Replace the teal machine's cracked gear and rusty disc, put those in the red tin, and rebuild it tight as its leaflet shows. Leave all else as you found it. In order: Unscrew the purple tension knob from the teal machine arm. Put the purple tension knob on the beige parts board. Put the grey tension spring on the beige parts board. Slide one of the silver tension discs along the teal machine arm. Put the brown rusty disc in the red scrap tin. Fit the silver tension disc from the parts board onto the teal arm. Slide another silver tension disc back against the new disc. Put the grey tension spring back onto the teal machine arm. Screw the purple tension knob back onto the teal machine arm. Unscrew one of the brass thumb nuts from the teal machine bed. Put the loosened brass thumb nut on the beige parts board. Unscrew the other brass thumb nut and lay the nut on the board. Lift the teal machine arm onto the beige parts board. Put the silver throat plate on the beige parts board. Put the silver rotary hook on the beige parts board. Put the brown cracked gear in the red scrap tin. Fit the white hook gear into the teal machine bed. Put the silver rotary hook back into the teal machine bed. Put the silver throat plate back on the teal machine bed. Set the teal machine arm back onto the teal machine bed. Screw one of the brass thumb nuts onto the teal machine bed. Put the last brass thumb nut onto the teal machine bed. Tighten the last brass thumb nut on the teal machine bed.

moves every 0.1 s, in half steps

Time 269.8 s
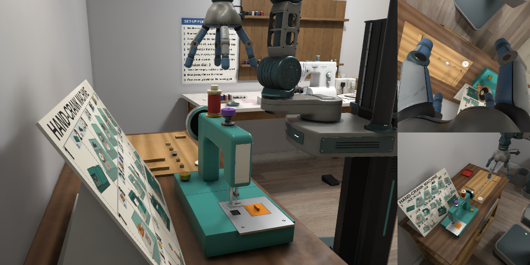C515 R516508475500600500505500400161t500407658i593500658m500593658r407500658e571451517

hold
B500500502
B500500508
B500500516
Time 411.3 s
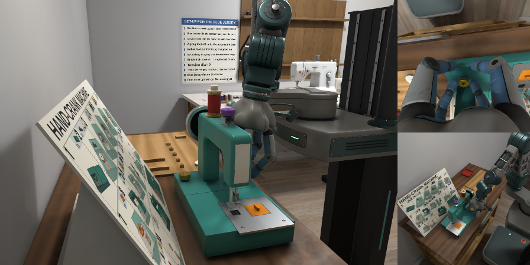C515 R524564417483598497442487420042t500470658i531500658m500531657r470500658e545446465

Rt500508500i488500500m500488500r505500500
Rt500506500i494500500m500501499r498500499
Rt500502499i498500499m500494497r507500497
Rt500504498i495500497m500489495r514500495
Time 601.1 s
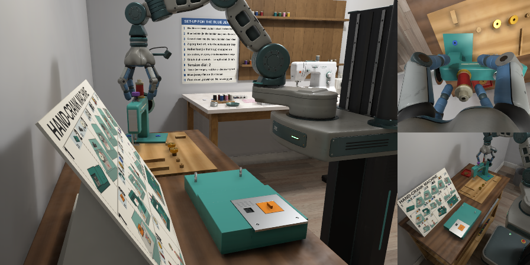C515 R449537518500600500430500429084t500449657i551500657m500551658r449500658e520455517

R494540500
R497526500
hold
hold
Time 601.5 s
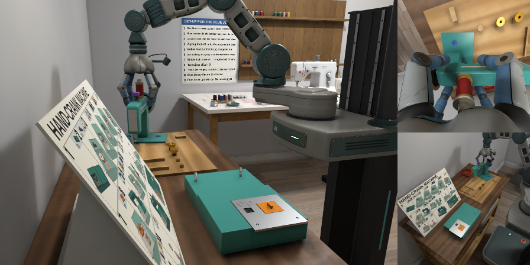C515 R449542518500600500430500429084t500449657i551500657m500551658r449500658e518457517

Rt500505500i495500500m500495500r505500500
hold
Rt500505500i495500500m500495500r505500500
Rt500505500i495500500m500494500r505500500
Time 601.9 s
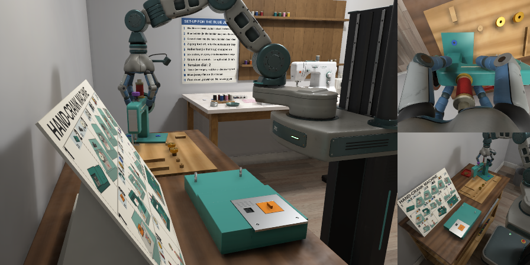C515 R449542518500600500430500429074t500454657i547500658m500547658r453500658e518457517

Rt500505500i495500500m500494500r505500500
Rt500505500i495500500m500494500r505500500
Rt500505500i495500500m500494500r505500500
Rt500505500i495500500m500494500r505500500
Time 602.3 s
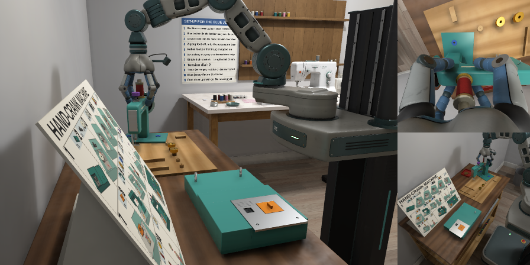C515 R449542518500600500430500429061t500460657i541500657m500540658r459500658e518457517

Rt500505500i495500500m500494500r505500500
Rt500505500i495500500m500499500r501500500
Rt500501500i498500500m500497499r502500500
Rt500511496i483500494m500481493r519500494
Rt500521491i468500486m500464484r535500485
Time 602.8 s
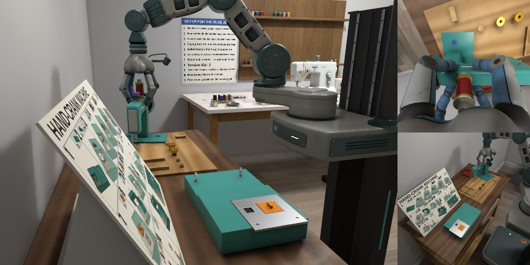C515 R448542518500600500430500429055t500464657i537500658m500538658r461500658e518457517

Rt500528486i458500477m500456475r544500476
Rt500527487m500458476r542500477
Rt500526488i460500478
Rr541500478
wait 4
R502496499
hold
hold
R502486499
R502478499
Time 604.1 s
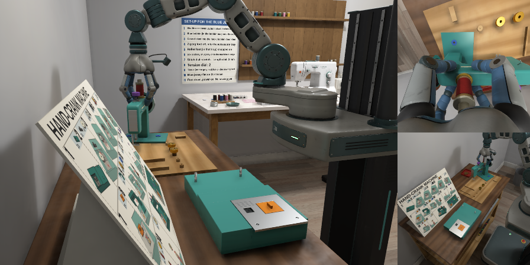C515 R449542518500600500430500429051t500466656i535500657m500535657r464500657e518457517

R505468493
R510460487
R515450477
R518452472
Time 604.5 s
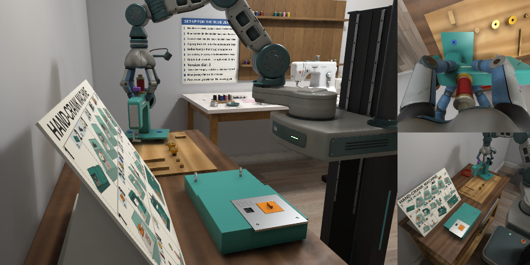C515 R450536516500600500429500429051t500466656i535500657m500535657r464500657e521455516

R523456468500498500500
R523462468
R521462469
R523466468
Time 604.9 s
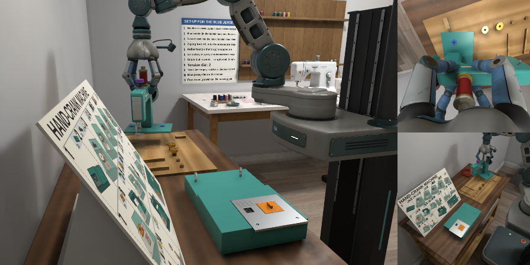C515 R454530509500600500430500429051t500466656i535500657m500535657r464500657e526451514

R525468468
R525470468
R528474465
R530476464
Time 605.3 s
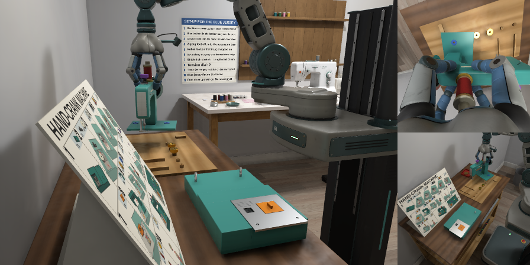C515 R459526502500600500430500429051t500466656i535500657m500535657r464500657e530448512

R533478462
R535482460
R538486458
R538486458
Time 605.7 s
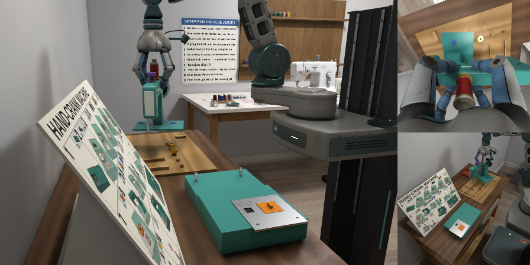C515 R466524494500600500430500429051t500466656i535500657m500535657r464500657e536446510

R538486458
R539488459
R539490459
R538488458
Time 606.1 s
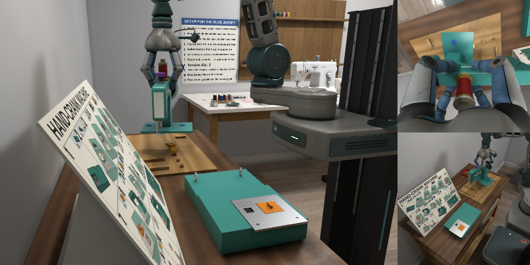C515 R474524485500600500430500429051t500466656i535500657m500535657r464500657e541444508

R535488457
R535488457
R535488455499498498500
R535488449499496498500
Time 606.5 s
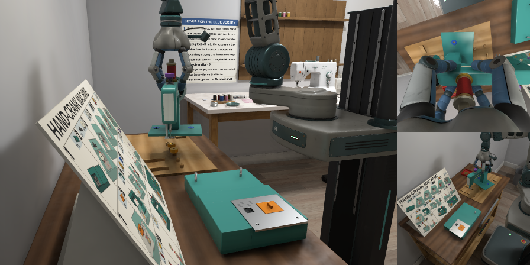C515 R481523475500600500430500428051t500466656i535500657m500535657r464500657e545443507

R535490442500494500500
R537490435500492500500
R537488432500492500500
R537490432499490498500
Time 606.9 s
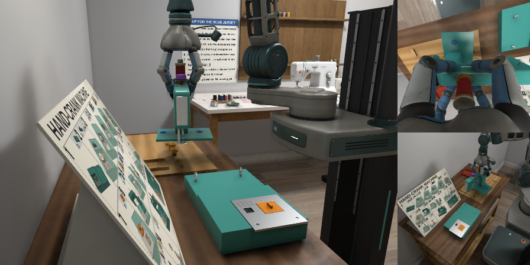C515 R488523462500600501434500425051t500466656i535500657m500535657r464500657e546442503

R537490432497490500500
R537490432500492500500
R537488429500492500500
R537490429499492498500t500525489i460501478m499459477r541501477
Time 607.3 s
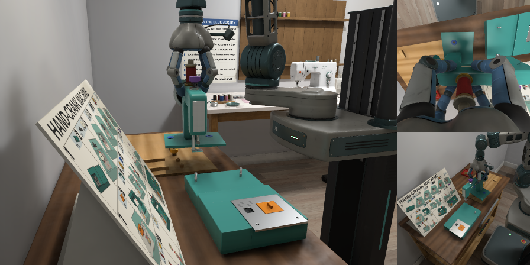C515 R496523447500600501439501421051t500466656i535500657m500535657r464500657e545442498

R536490431497490500500e490506472
R537490432498490501500e490508469
R537490432500492500500
R536490431499492498500
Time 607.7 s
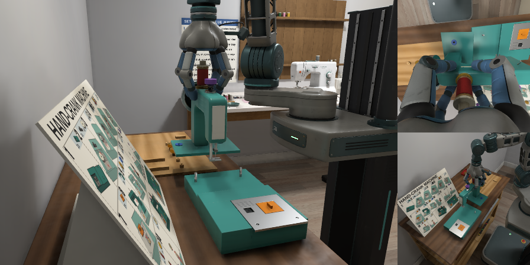C515 R502523434500600500443500418051t500466656i535500657m500535657r464500657e543444491

R536490431499492498500
R535488433498492501500
R535490436498492501500
R531490440498492501500
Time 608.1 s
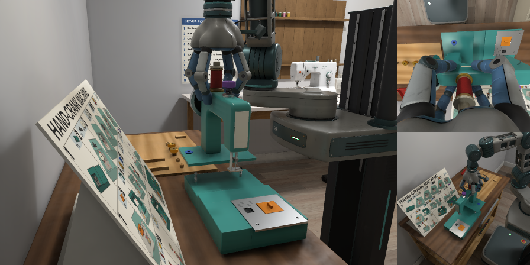C515 R510523417500600500449500414051t500466656i535500657m500535657r464500657e541445481

R524494451499494498500
R516498460499496498500
R508502472i460501478m499459477r541501477
R503502479i460501478m499459477r541501477
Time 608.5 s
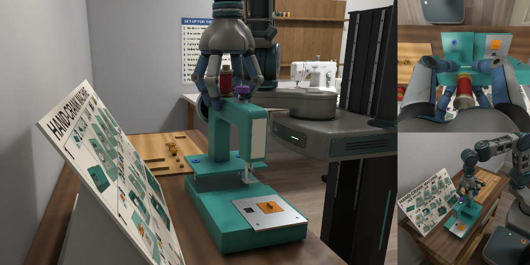C515 R514525409500600500452500413051t500466656i535500657m500535657r464500657e540446474

R501498492i460501478m499459477r541501477
Ri460501478m499459477r541501477
R501490502i460501478m499459477r541501477
Ri460501477m499459477r541501477
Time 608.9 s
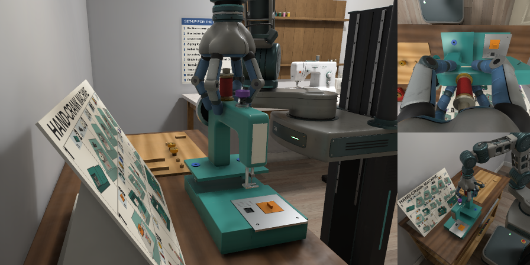C515 R514526407500600500452500413051t500466656i535500657m500535657r464500657e540446473

Ri460501477m499459477r541501477
R501494502i460501477m499459477r541501477
R501498502500502500500i460501478m499459477r541501477
R500500500i460501478m499459477r541501477
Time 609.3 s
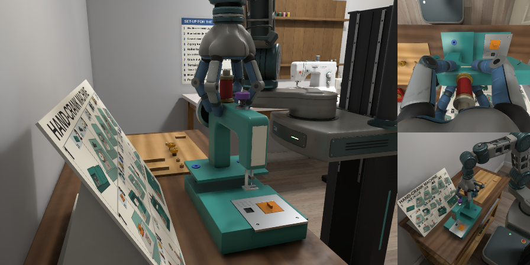C515 R514527407500600500451500413051t500466656i535500657m500535657r464500657e539446472

R500500500i460501477m499459477r541501477
R501502502i460501477m499459477r541501477
R503502503i460501477m499459477r541501477
R501500502i460501477m499459477r541501477
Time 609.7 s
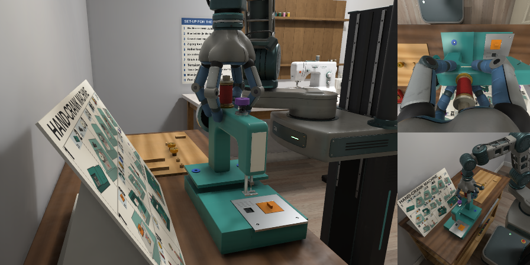C515 R514530407500600500451500413051t500466656i535500657m500535657r464500657e539447472

R501500502i460501477m499459477r541501477
R501500502i460502477m499459477r541502477
R501496502i460502477m499459477r541502477
Ri460502477m499459477r541502477
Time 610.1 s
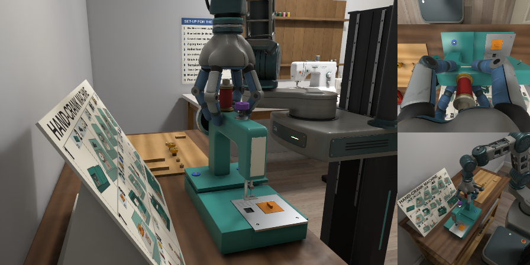C515 R514532406500600500451500413051t500466656i535500657m500535657r464500657e539447471

Ri460502477m499459477r541502477
Ri460502477m499459477r541502477
Rt500524489i460502477m499459477r541502477
R502492499i460502477m499459477r541502477
R502496499i460502477m499459477r541502477
R502498499i460502477m499459477r541502477
R501500502i460502477m499459477r541502477
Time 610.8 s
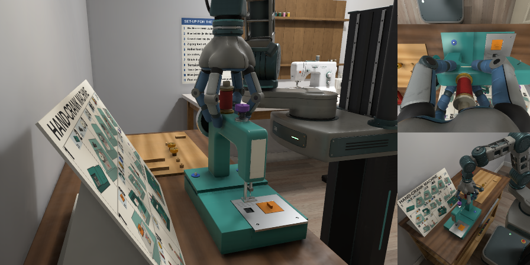C515 R514533406500600500451500413051t500466656i535500657m500535657r464500657e539447471

R501502502i460502477m499459477r541502477
R500490500i460502477m499459477r541502477
R502490499500500500500i460502477m499459477r541502477
Ri460502477m499459477r541502477
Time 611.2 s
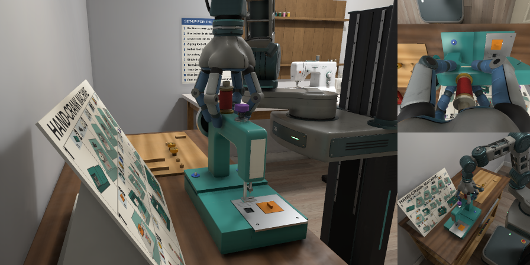C515 R514533406500600500450500413051t500466656i535500657m500535657r464500657e539447471

Ri460502477m499459477r541502477
Ri460502477m499459477r541502477
Ri460502477m499459477r541502477
Ri460502477m499459477r541502477
R501490502i460502477m499459477r541502477
Ri460502477m499459477r541502476
R501492502i460502477m499459477r541502476
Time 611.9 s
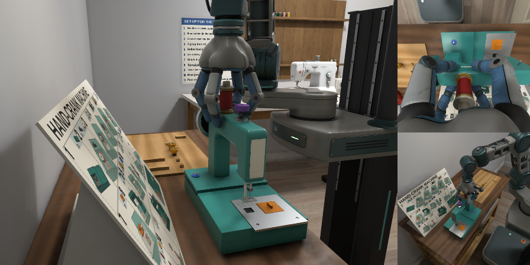C515 R514533406500600500450500413051t500466656i535500657m500535657r464500657e539447471

R501496502i460502477m499459477r541502476
R501502502i460502477m499459477r541502477
R501506502i460502477m499459477r541502477
R500490500i460502478m499459478r541502477
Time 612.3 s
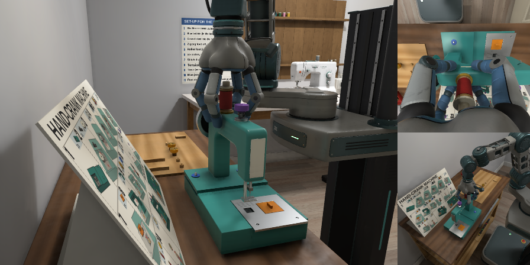C515 R514533406500600499450499413051t500466656i535500657m500535657r464500657e539447471

Ri460502478m499459478r541502477
Ri460502478m499459478r541502477
R501490502i460502477m499459477r541502477
Ri460502477m499459477r541502477
Ri460502477m499459477r541502476
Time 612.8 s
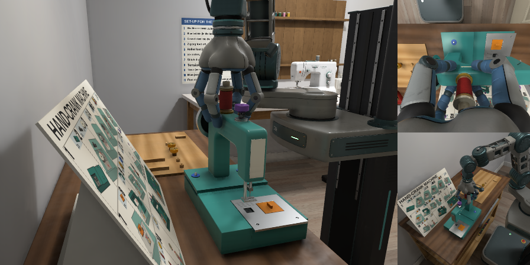C515 R514533406500600500451500413051t500466656i535500657m500535657r464500657e539447471

Rt500524490i460502478m499459478r541502477
Ri460502478m499459478r541502477
R503492503i460502477m499459477r541502477
Ri460502477m499459477r541502476
Ri460502477m499459477r541502476
Ri460502477m499459477r541502476
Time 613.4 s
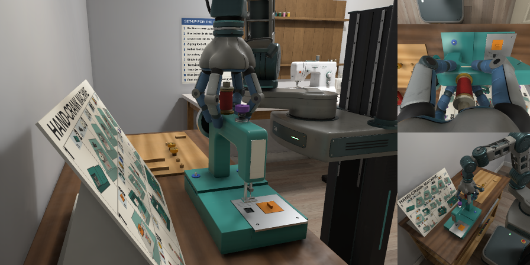C515 R514533407500600500451500413051t500466656i535500657m500535657r464500657e539447471

R501490502i460502477m499459477r541502476
R501494502i460502477m499459477r541502476
R501498502i460502477m499459477r541502476
R501500502i460502477m499459477r541502476
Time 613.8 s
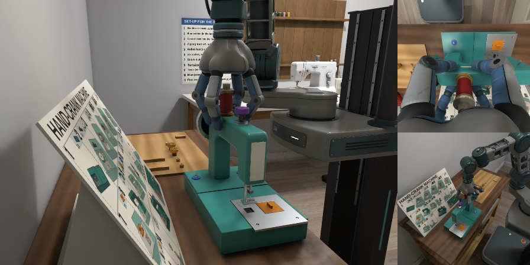C515 R514534407500600500451500413051t500466656i535500657m500535657r464500657e539447471

R501498502i460502477m499459477r541502476
R501496502i460502477m499459477r541502476
Ri460502477m499459477r541502476
Ri460502477m499459477r541502476
Ri460502477m499459477r541502476
R500490500i460502477m499459477r541502476
Ri460502477m499459477r541502476
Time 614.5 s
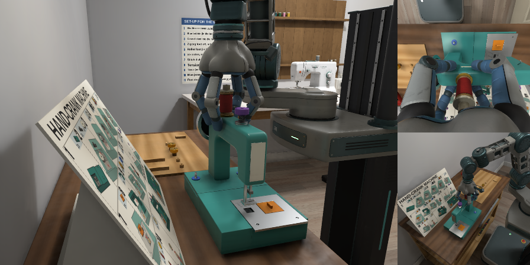C515 R514534407500600500451500413051t500466656i535500657m500535657r464500657e539447471

Ri460502477m499459477r541502476
Ri460502477m499459477r541502477
R501490502i460502477m499459477r541502477
Ri460502477m499459477r541502476
Ri460502477m499459477r541502476
Ri460502477m499459477r541502476
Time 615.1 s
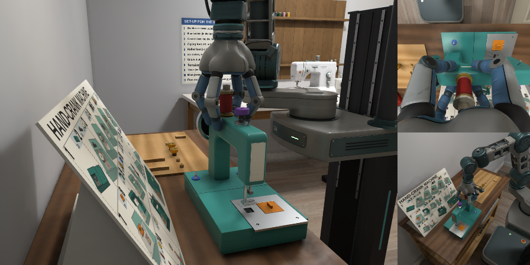C515 R514534407500600500451500413051t500466656i535500657m500535657r464500657e539447471

R501500502t500522491i463502480m499462480r538502480
Rt500510496i482501493m499482493r518501493
R500498500t500499500i501500500m500501500r499500500
Rt500497500i503500500m500503500r497500500
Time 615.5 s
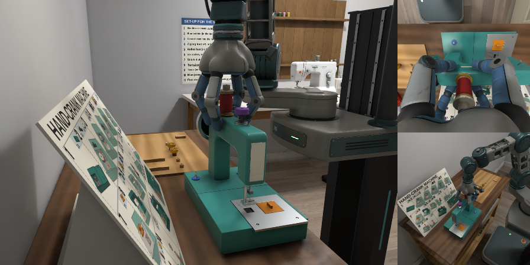C515 R514534407500600500451500413053t500465656i536500657m500536657r463500657e539447471

Rt500496500i504500500m500504500r496500500
Rt500487500i513500500m500513500r487500500
Rt500484501i516500500m500516500r485500500
Rt500488501i512500500m500512500r489500500
